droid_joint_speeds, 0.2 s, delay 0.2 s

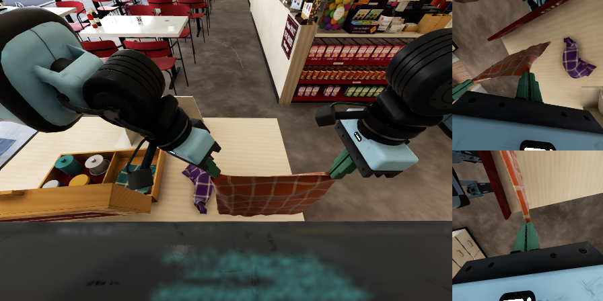R joints 103 60 -73 138 105 -101 -9, 287 -233 324, 0 1 -100, 100 -1 0, 2. L joints 125 36 -101 133 -76 54 59, 291 28 322, 0 -43 -90, 58 74 -35, 2. Torso joints 504. Base. Head 0 52. Camera 108 0 622, 62 0 -78, 0 -100 0

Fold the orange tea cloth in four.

[-0.04, -0.01, -0.03, -0.01, -0.07, 0.02, -0.02, 1.00, -0.02, -0.01, -0.03, -0.01, -0.05, 0.00, -0.03, 0.98, 0.000, 0.000, 0.000, 0.00, 0.00, 0.00]
